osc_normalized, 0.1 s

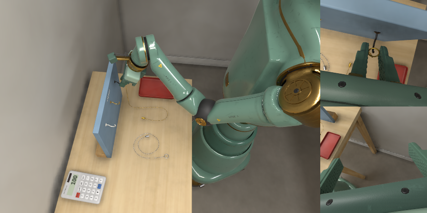R 397 -475 1138, 60 48 -64, 60 -80 -3, 110. L 540 75 1008, 44 2 -90, 8 -100 1, 18. Camera 361 545 1710, 3 -48 -88, -99 -14 4

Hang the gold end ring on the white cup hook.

[0.000, 0.000, 0.000, 0.000, 0.000, 0.000, -1.00, -0.002, 0.002, 0.026, 0.005, 0.000, 0.006, 0.77]
